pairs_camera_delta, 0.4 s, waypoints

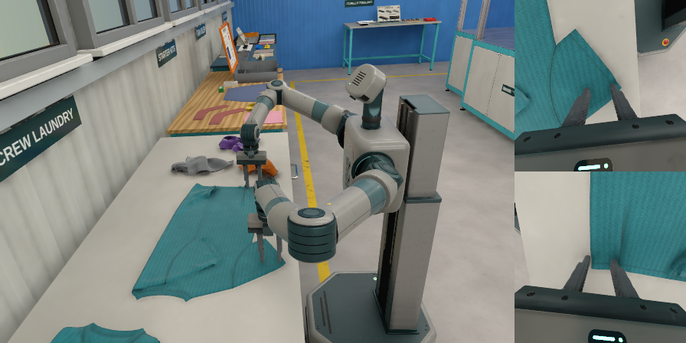R -16 65 1655, 6 89 45, -99 0 13, 45. L 45 287 1211, 7 89 46, 99 -2 -10, 45. Base. Camera 1632, -6 -89 -46

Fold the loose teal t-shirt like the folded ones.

R: position x=-2 y=+5 z=+3 rotation rx=+0.2 ry=+0.1 rz=-0.1 | L: position x=-2 y=+5 z=+3 rotation rx=-0.1 ry=-0.3 rz=+0.0 | base forward=+0 left=+0 turn_left=+0.0
